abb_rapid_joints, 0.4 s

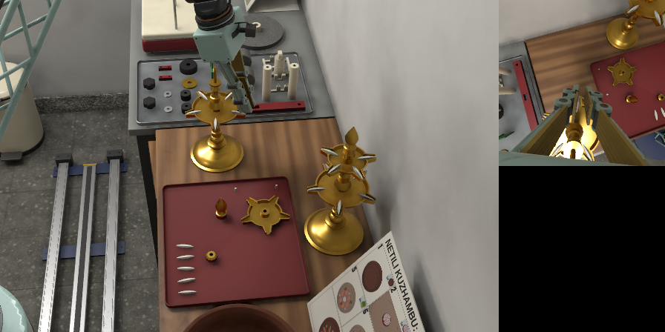R joints 38 43 96 -28 40 98, 626 -601 223, -13 -28 -95, -91 42 0, 12. Torso joints 220. Camera -563 -461 1283, 67 -9 -74, -11 -99 2
MoveAbsJ [38.5,43.0,96.4,-27.8,39.6,98.0], vmax, fine, tool0;
g_MoveTo 12.1;
Set_torso [220.1];

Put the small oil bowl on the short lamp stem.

MoveAbsJ [47.4,40.5,99.6,-8.7,38.2,74.7], vmax, fine, tool0;
g_MoveTo 36.1;
